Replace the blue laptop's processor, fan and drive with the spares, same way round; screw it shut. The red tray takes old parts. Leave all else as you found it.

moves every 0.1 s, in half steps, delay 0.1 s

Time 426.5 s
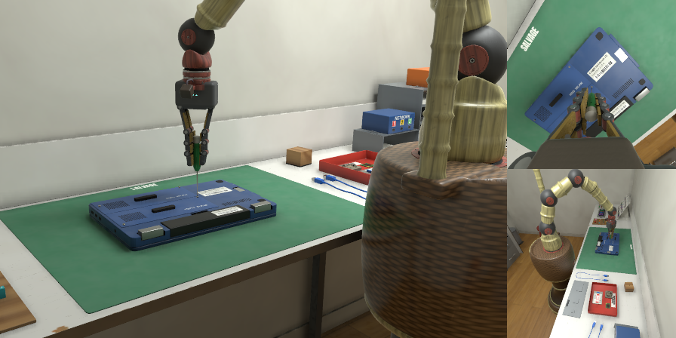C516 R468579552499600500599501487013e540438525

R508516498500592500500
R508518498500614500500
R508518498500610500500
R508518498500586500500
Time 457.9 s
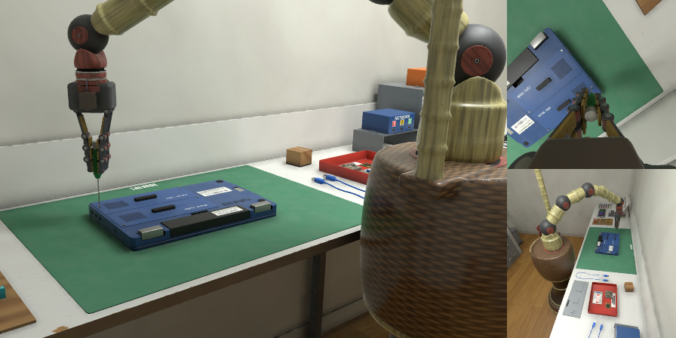C516 R415578531500600500400500496013e510464516

hold
hold
R506508499500550500500
R506508499500598500500
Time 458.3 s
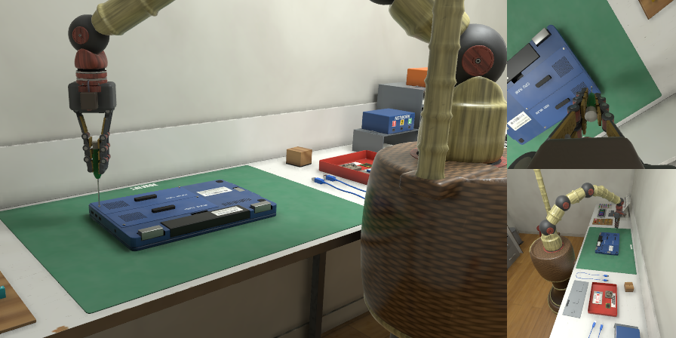C516 R415578531500600500400500492013e509465516

R506508499500622500500
R506508499500624500500
R506508499500624500500
R506508499500622500500
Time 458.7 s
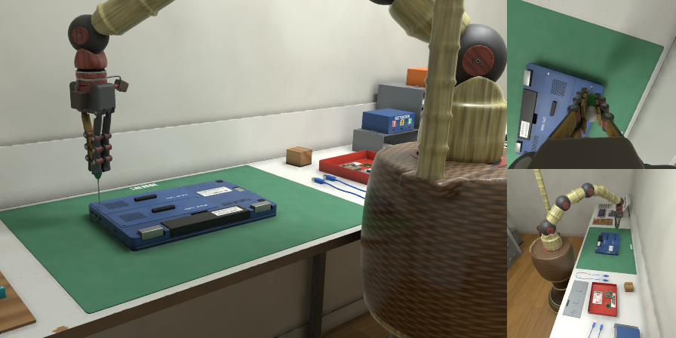C516 R415578531500600500423499563013e509465516

R504508499500622500500
R504508501500624500500
R506508501500624500500
R506508501500624500500
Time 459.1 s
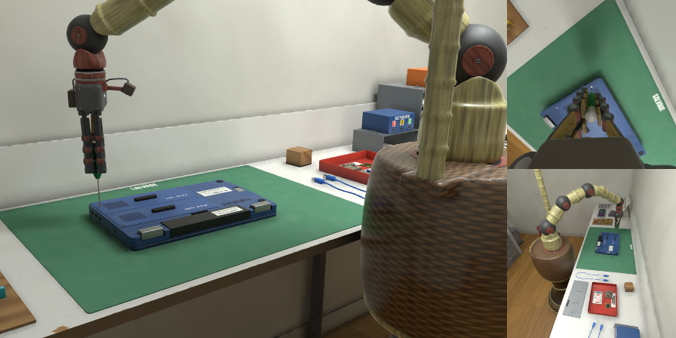C516 R414578531500600501498499600013e509465516

R506508501500624500500
R506508501500624500500
R506508501500624500500
R506508501502624500500
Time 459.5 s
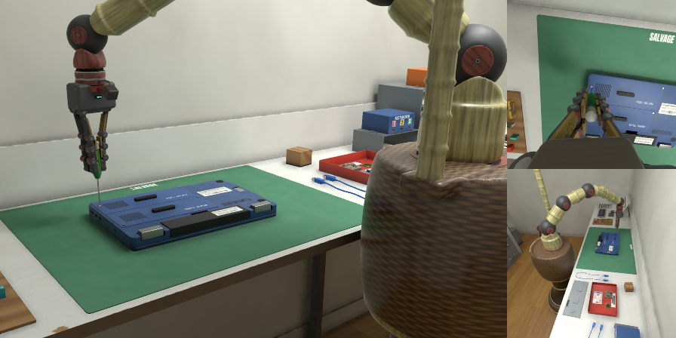C516 R414578531500600500567500574013e509465516

R506508499502624500500
R508508498502624500500
R508508500502624501500
R508508500500622500500
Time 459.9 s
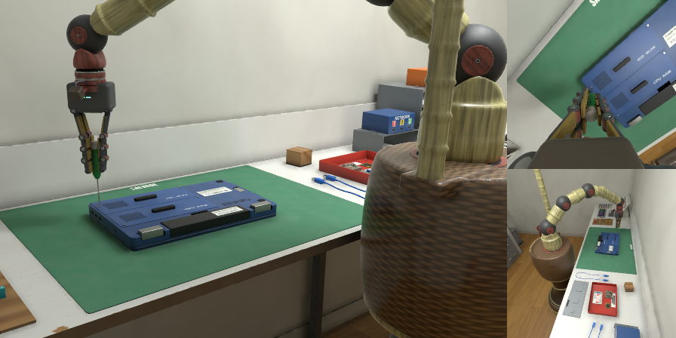C516 R414578531500600500599500485013e509465516

R506508501500622500500
R506508499502624500500
R508508498502624500500
R508508498502616500500
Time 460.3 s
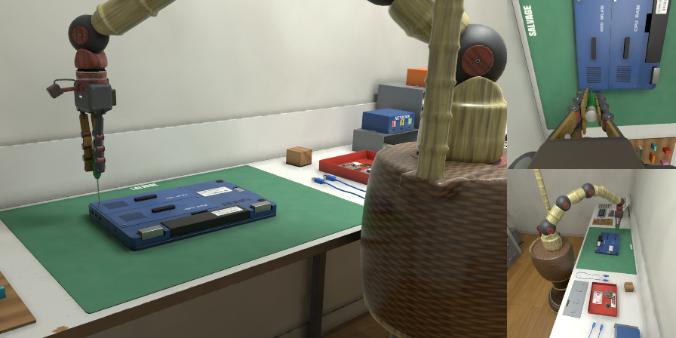C516 R414578531500600499553499415013e509465516

R506500499500576500500
R504494499500524500500
R502492500500460500500
R502492500500410500500
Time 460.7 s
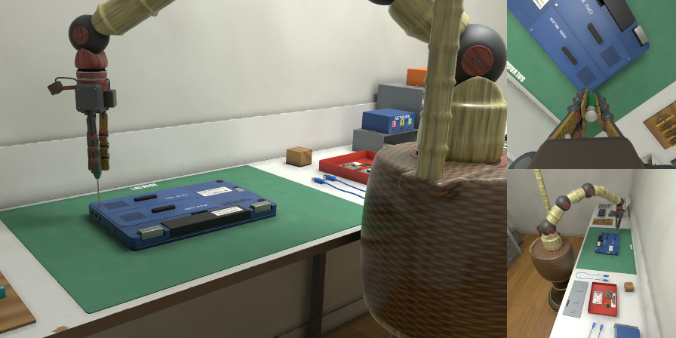C516 R415578531500600500503500400013e510465516

R504494499500384500500
R504496499500380500500
R504496499500380500500
R502496500498380500500
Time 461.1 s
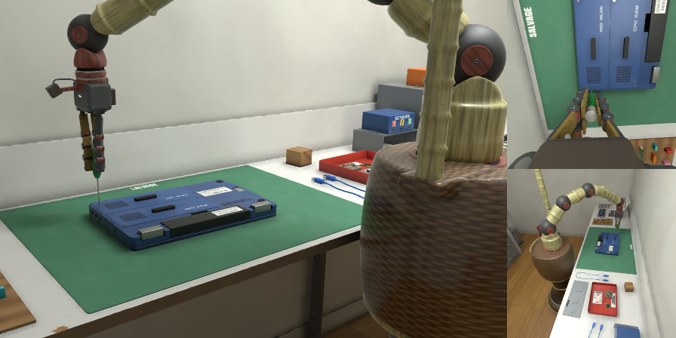C516 R414578531500600500569500428013e510465516

R502496500498378500500
R502496500498378500500
R504496499500380500500
R504496499500380500500
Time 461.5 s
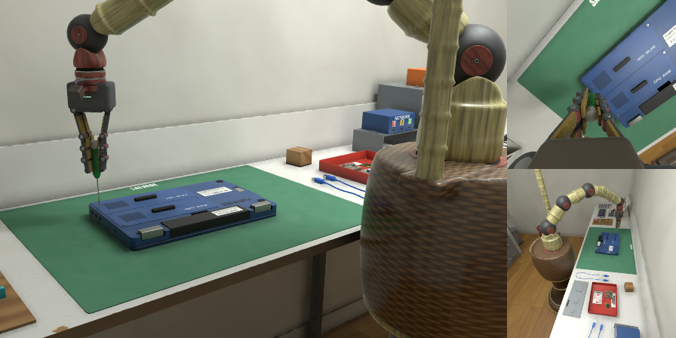C516 R414578531500600500600500507013e509465516

R504496499500380500500
R504496499500378500500
R504496499498378500500
R503496497498380500500
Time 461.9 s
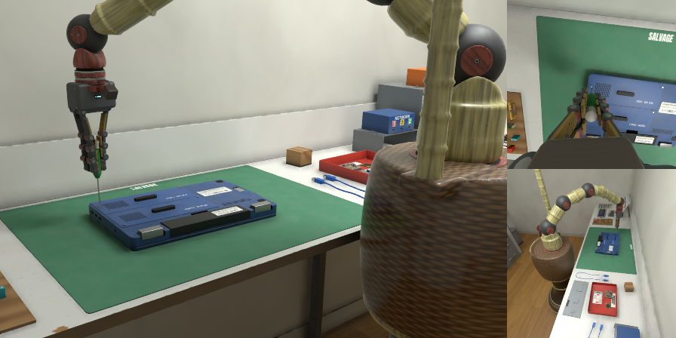C516 R414578531500600500568500573013e509465516

R504496499500380500500
R504496499500380500500
R504496499500380500500
R504496499498378500500
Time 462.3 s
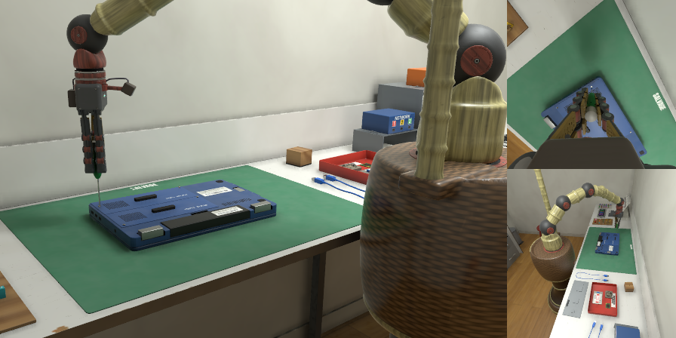C516 R414578531500600500478500597013e509465516

R506496499498378500500
R506496501500380500500
R504496501500380502500
R504496499500386500500
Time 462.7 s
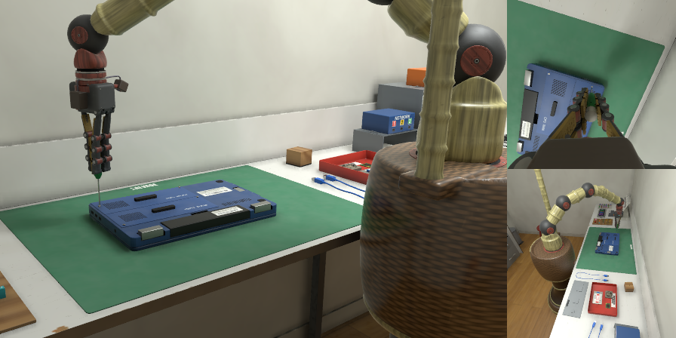C516 R415578531500600500411500546013e510464516

R504502499500426500500
R506508499
hold
hold
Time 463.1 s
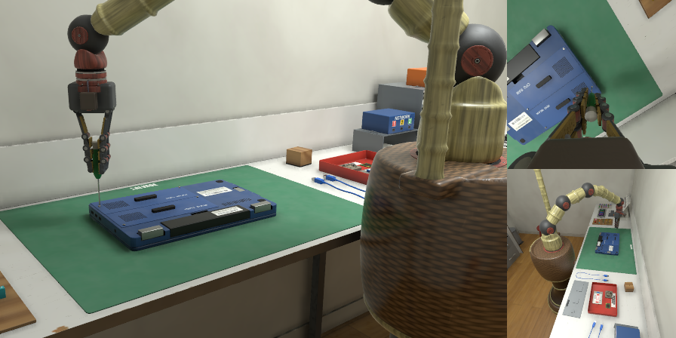C516 R415578531500600500400500493013e510464516

hold
R504508499500548500500
R504508499500598500500
R504508499500622500500
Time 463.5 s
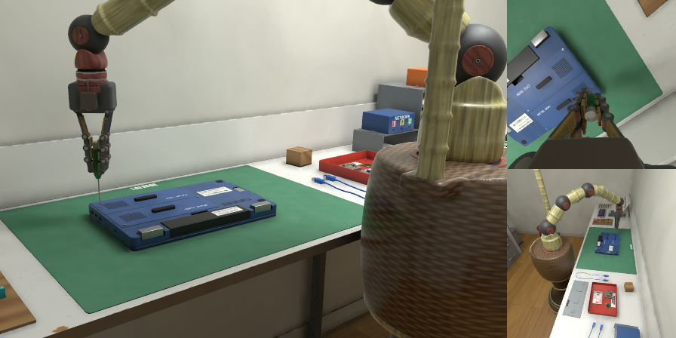C516 R415578531500600500400500504013e509465516

R504508499500622500500
R504508499500622502500
R506508501500624502500
R504508501500624502500
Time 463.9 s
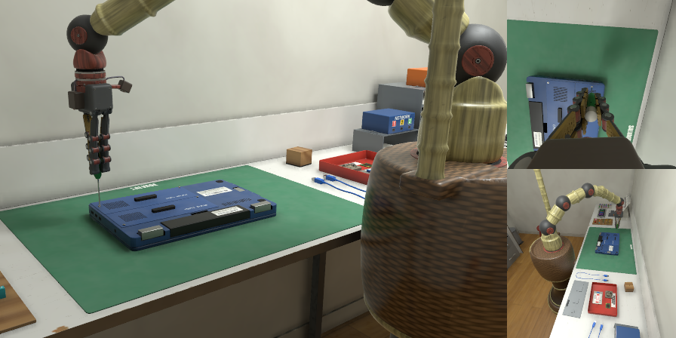C516 R414578531500600500438500578013e509465516

R504508501500624500500
R504508501500624500500
R506508501502624500500
R506508501502624500500
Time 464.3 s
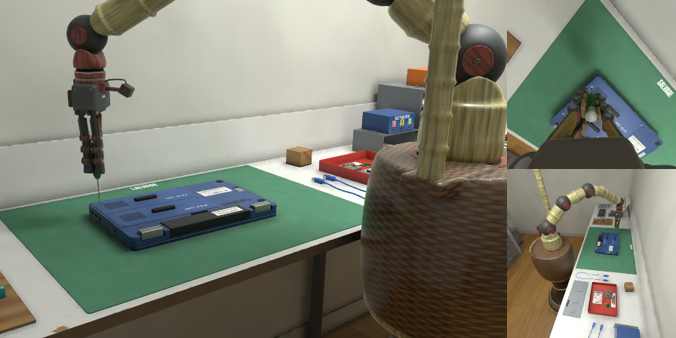C516 R414578531500600500519500598013e509465516

R506508501502624500500
R506508501500624500500
R508508500500624500500
R508508500500624500500
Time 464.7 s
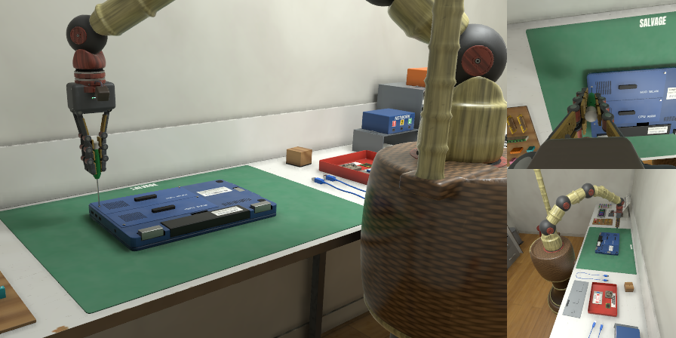C516 R414578531500600500587500548013e509465516

R508508500502624500500
R508508500502624500500
R508508500500622500500
R508508500500622500500
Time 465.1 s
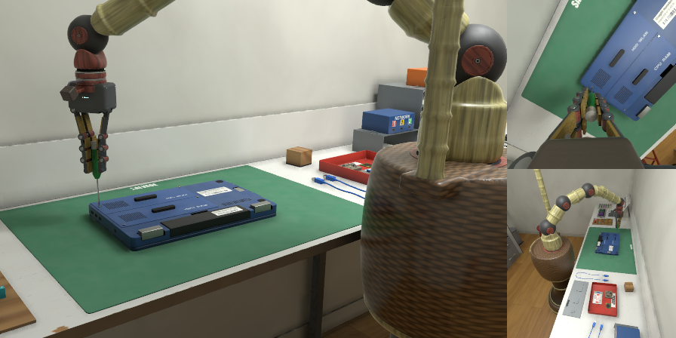C516 R414578531500600500593500464013e509465516

R508508498500624500500
R508508498501624498500
R507508496500616498500
R506500499500576500500
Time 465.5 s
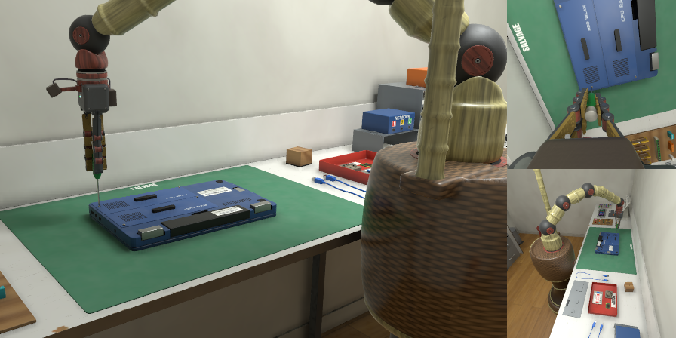C516 R415578531500600500534500406013e509465516

R504494499500524500500
R504492499500460500500
R502492500500410500500
R504494499500384500500
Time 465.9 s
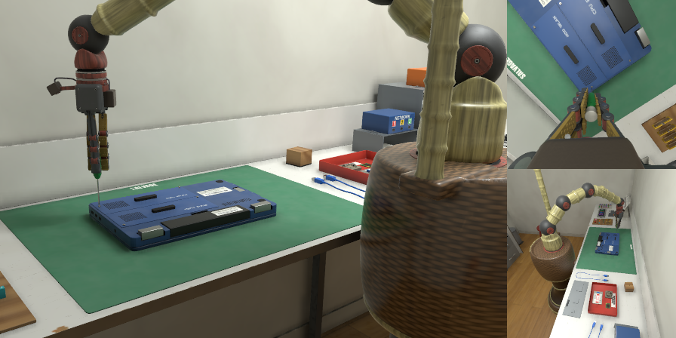C516 R414578531500600500514500401013e510464516

R504494499498380500500
R502496500498380500500
R502496500500380500500
R502496500500380500500
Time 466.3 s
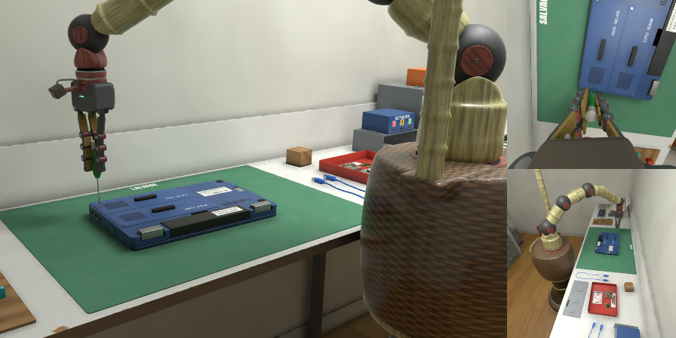C516 R414578531500600500583500444013e510464516

R503496497500378500500
R504496499498378500500
R504496499500380500500
R502496500500380500500
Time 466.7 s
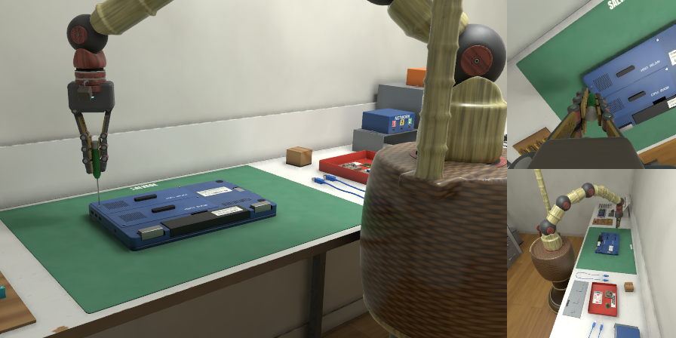C516 R414578531500600500596500528013e509464516

R503496497500380500500
R504496499500378500500
R504496499500378500500
R504496499500380500500
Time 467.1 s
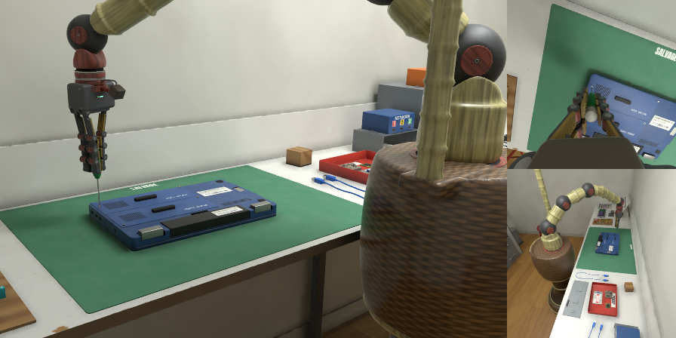C516 R414578531500600500541500591013e509464516

R504496499500380500500
R504496499498380500500
R504496499498380500500
R504496501500378500500
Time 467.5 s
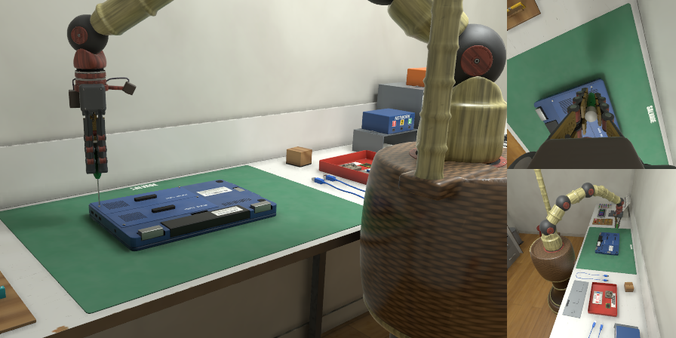C516 R414578531500600500457500590013e510464516

R506496501500378500500
R506496499500380500500
R504498499500388500500
R506510499500426500500
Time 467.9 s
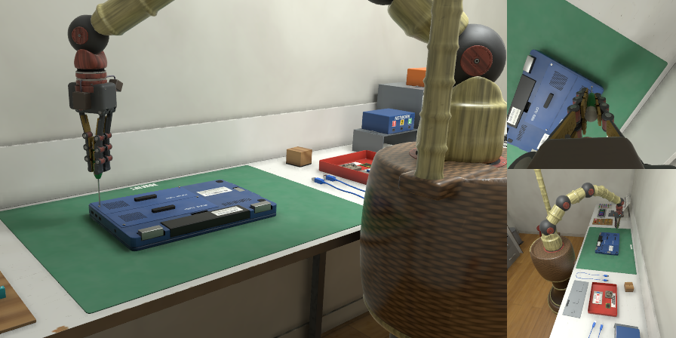C516 R415578531500600500403500526013e510464516

R510522498
R510524498
hold
R508524500
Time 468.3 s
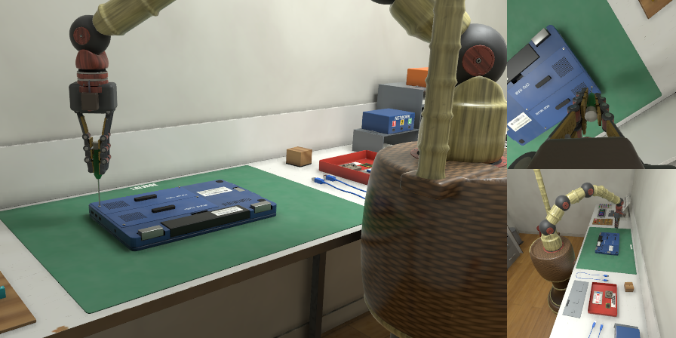C516 R415578531499600501400499493013e510464516

hold
R510524500500508498500
R510524498500544500500
R510524498500586500500
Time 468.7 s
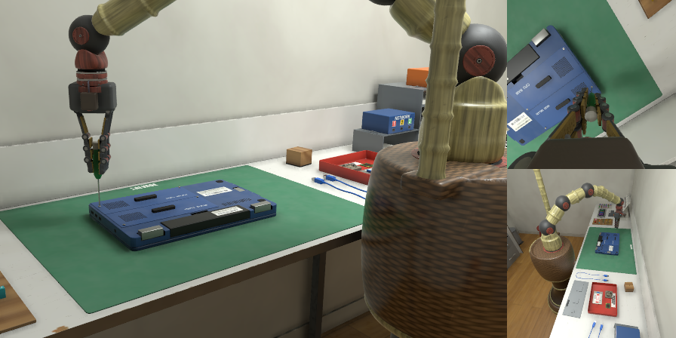C516 R415578531500600500400500495013e509465516

R508524498500608500500
R508524498500608498500
R508524498500584498500
R508524500500558500500
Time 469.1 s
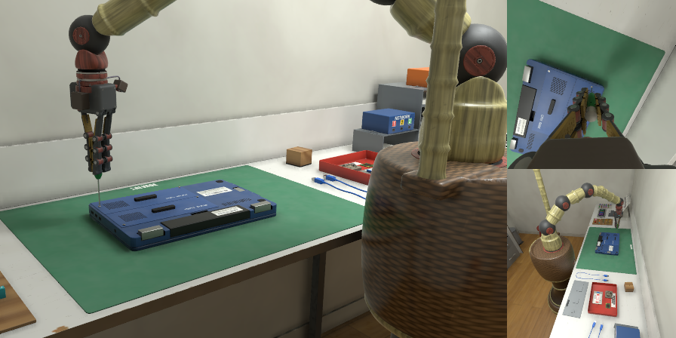C516 R415578531499600501418499557013e509465516

R510524500500542500500
R510524500500540500500
R510524500500538500500
R510524500500544500500
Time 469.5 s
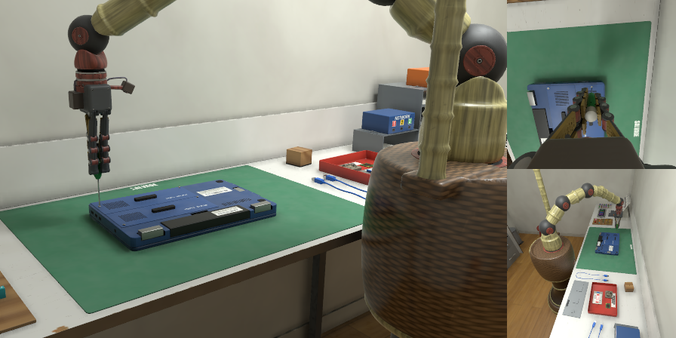C516 R415578531500600501439499580013e509465516

R508524500500568500500
R508524500500590498500
R508524500500580498500
R510524500500558500500
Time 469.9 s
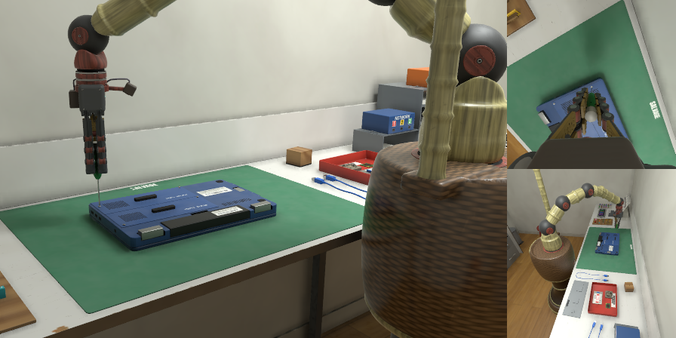C516 R414578531500600500483500599013e509466516

R510524500500544500500
R510524500500540500500
R510524500500538498500
R510524500500542500500
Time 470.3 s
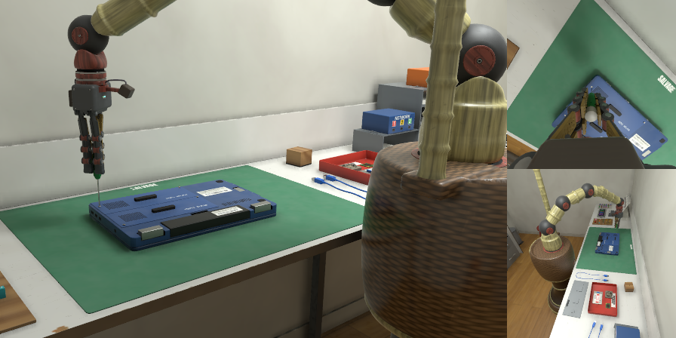C516 R414578531500600500518500598013e509466516

R510524500500568500500
R510524500500590500500
R510524500500580498500
R510524498500558498500
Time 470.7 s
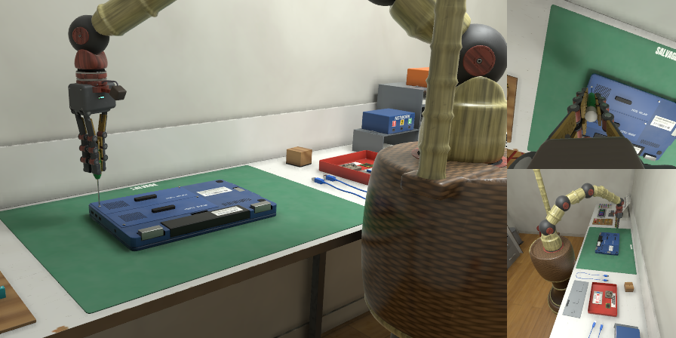C516 R414578531499600500559500581013e509465516

R510524498500544498500
R510524498500540500500
R510524500500538500500
R510524500500544498500
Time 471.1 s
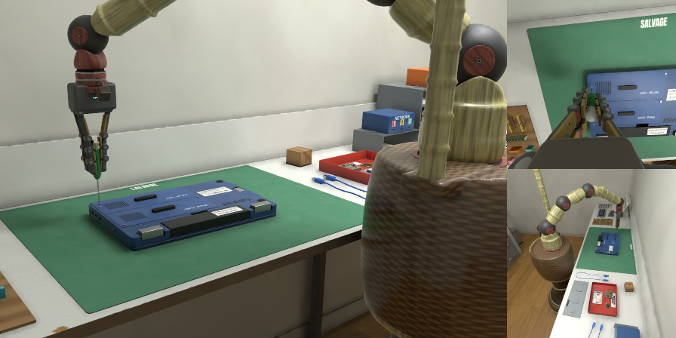C516 R414578531500600500583500556013e509466516

R510524500500568498500
R510524500500594498500
R512524499500610500500
R512524497502614500500
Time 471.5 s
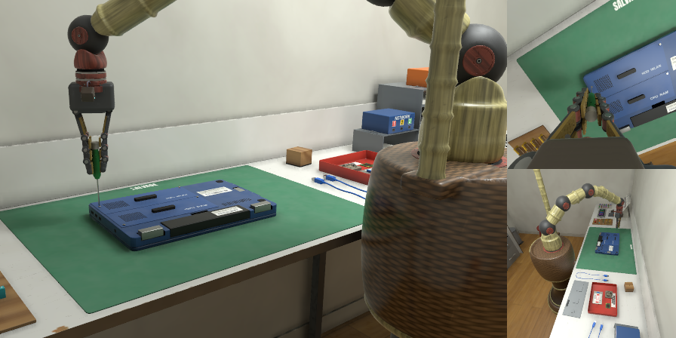C516 R414578531500600500597500523013e509466516

R512524497501614498500
R510524498500614498500
R512524499500614498500
R512524497500614500500
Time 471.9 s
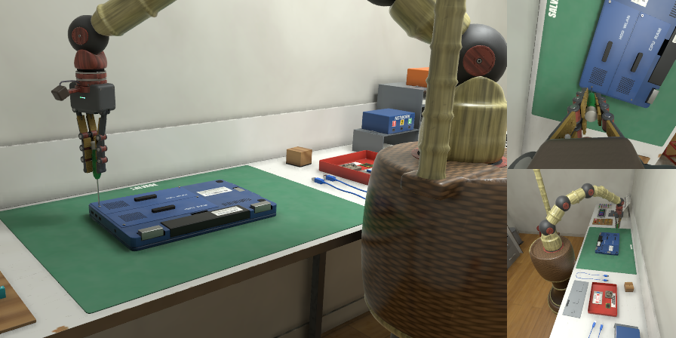C516 R414578531500600500579500439013e509466516

R512524497500614500500
R512524497500606500500
R502496500500482500500
hold
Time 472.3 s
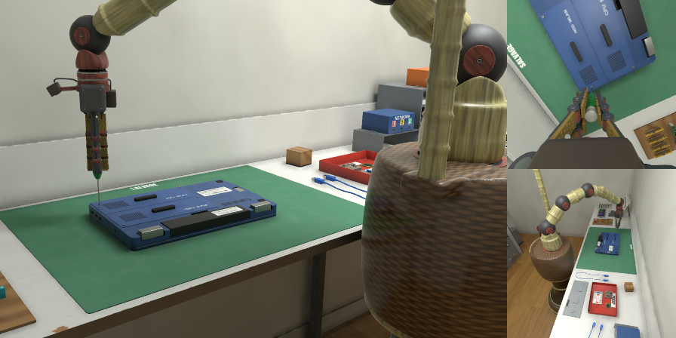C516 R415578531499600500514500401013e509465516

hold
hold
hold
R508478500500498500500
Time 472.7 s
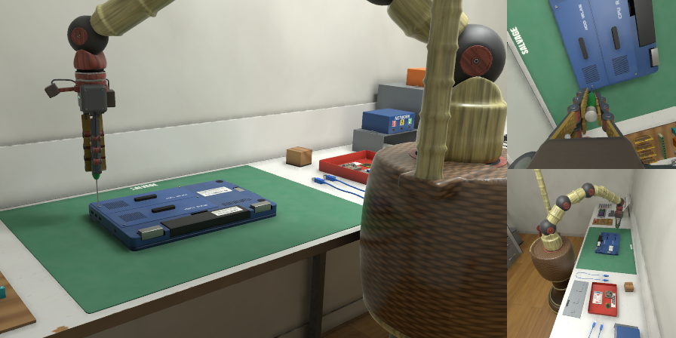C516 R414579531499600500539501408013e510464516

R509464502500490498500
R517458512500458498500
R530464522500426498500
R535474527498402500500
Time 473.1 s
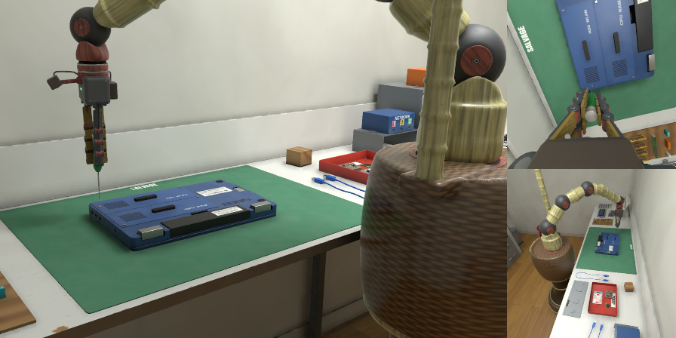C516 R416574532499600500550501413013e512461516

R533480527498392500500
R533488525500390500500
R531490526500388500500
R532492523500388500500
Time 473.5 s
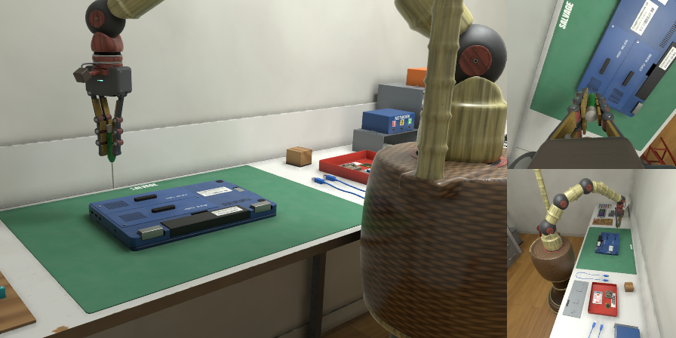C516 R422570538499600499595500469013e516455519

R533492525500388498500
R533492525500388500500
R533494525500388500500
R535496525500388500500
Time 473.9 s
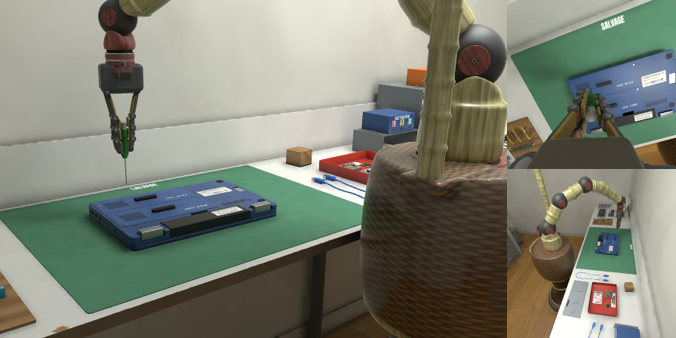C516 R428569543500600499588500548013e520452522

R535496525500388500500
R533496525500388500500
R531494526500388500500
R533496525500388500500
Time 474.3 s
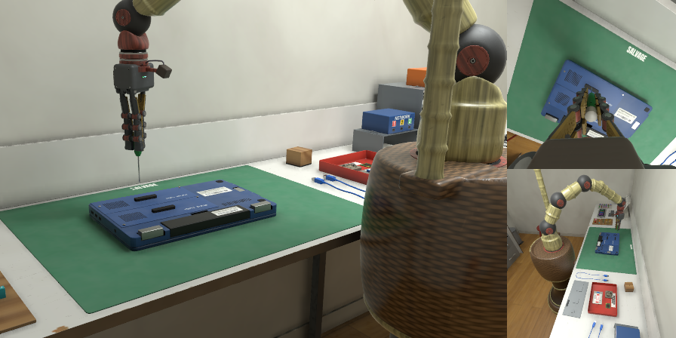C516 R434569549500600499527500596013e524449524

R533496525500388500500
R535496525500388500500
R533498525500388500500
R533496525500388500500
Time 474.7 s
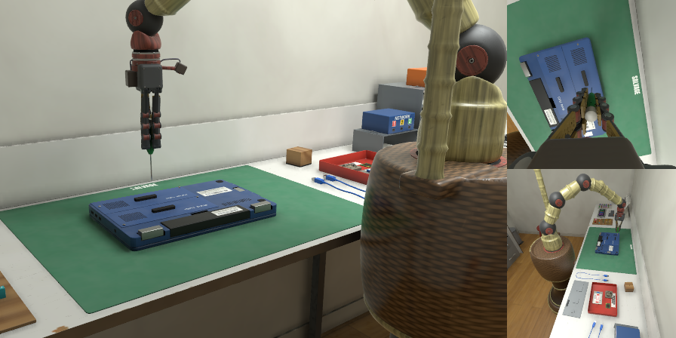C516 R441569554501600500449500586013e527446526

R532498523500388500500
R531498526500388500500
R533500525500388500500
R535502525500388500500
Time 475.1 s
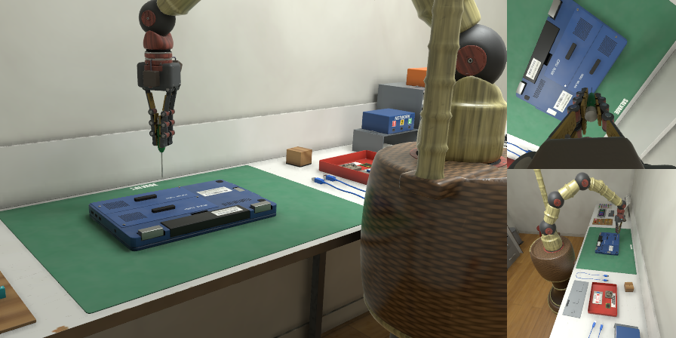C516 R446569559500600500405500533013e530444528

R533500525500388500500
R535504527500392500500
R535512527500400500500
R530516522500430500500
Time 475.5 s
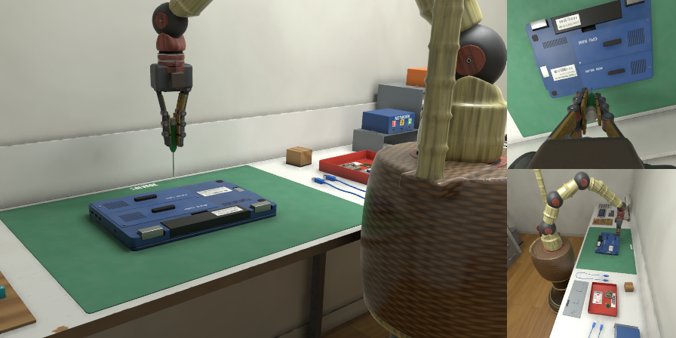C516 R453571565500600501415500447013e534442531

R520516514500462500500
R510508506500484500500
hold
hold
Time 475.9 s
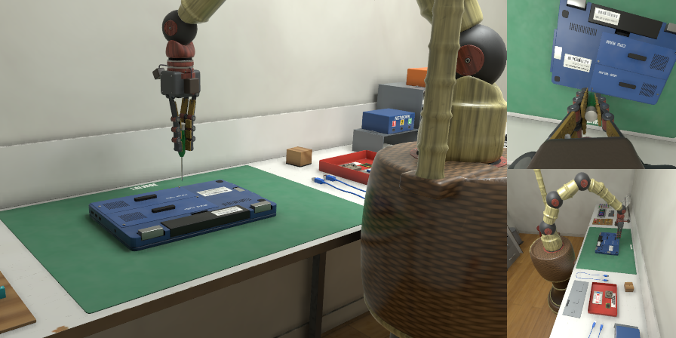C516 R457575569500600500439500421013e534443533

hold
hold
hold
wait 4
R499504502
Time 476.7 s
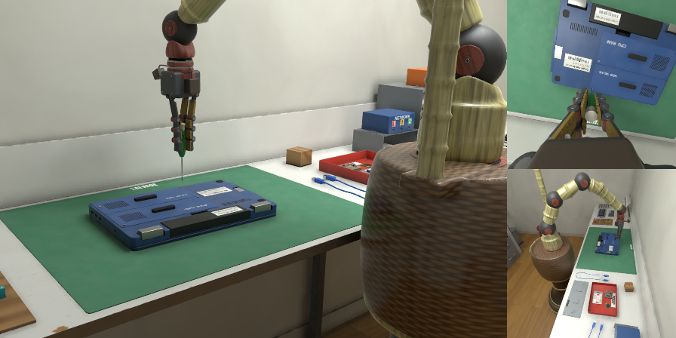C516 R457574569500600500439500421013e534443533

R493510506
R492514508
R493512506
R500510502
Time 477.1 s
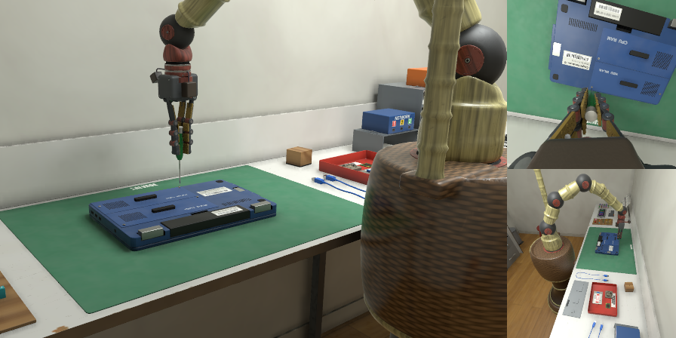C516 R455577570500600500439500421013e533445534

R504508499
hold
R506506499
hold
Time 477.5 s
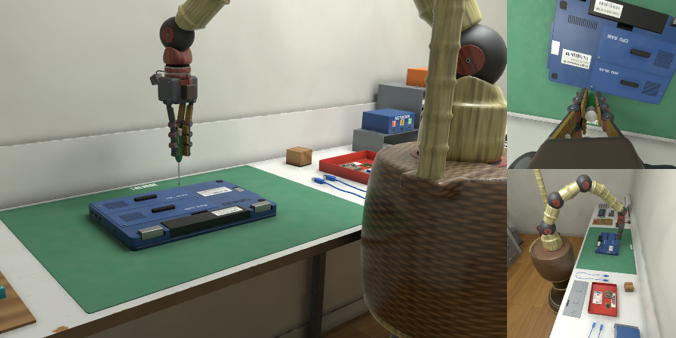C516 R455578570499600501439500421013e532446534

hold
R506506499498546500500
R506506499500594500500
R505506497500616500500
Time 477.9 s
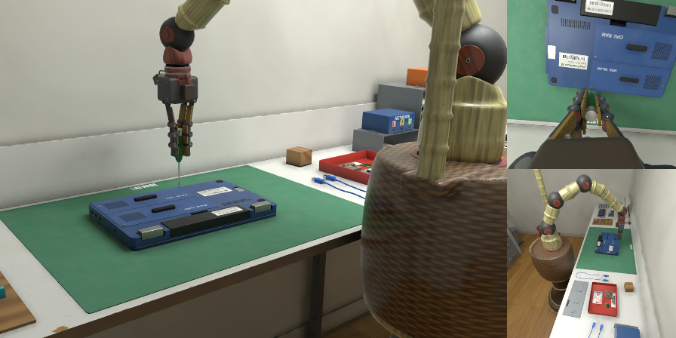C516 R455578570499600500424500435013e532446535

R505506497500618500500
R505506497500618500500
R505506497500618500500
R504506499500618500500
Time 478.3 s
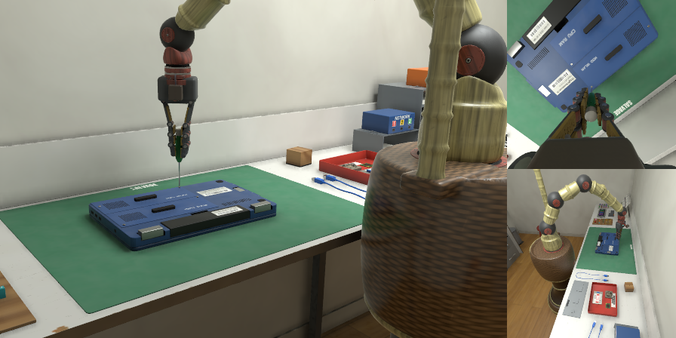C516 R455578570500600501400500502013e532446534

R504506499500618500500
R504506499500620500500
R506506499500620500500
R506506499500618500500
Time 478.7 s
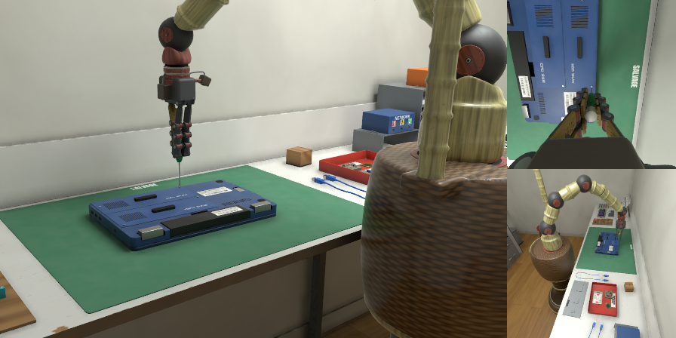C516 R455578570500600501444500583013e531446534

R506506499500618500500
R506506499500618500500
R506506499500618500500
R506506499500618500500
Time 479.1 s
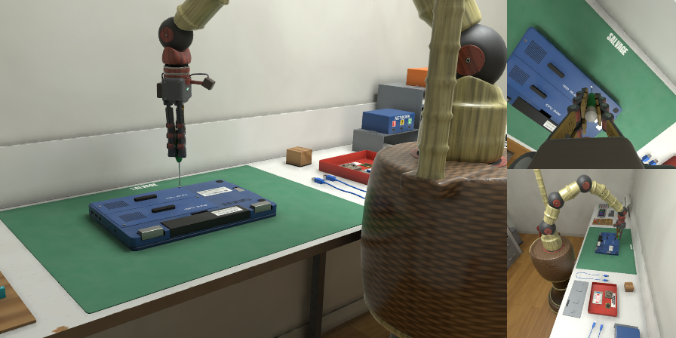C516 R455578570500600500523500597013e531446535

R506506499500620500500
R506506499500620500500
R506506499500618500500
R506506499500618500500
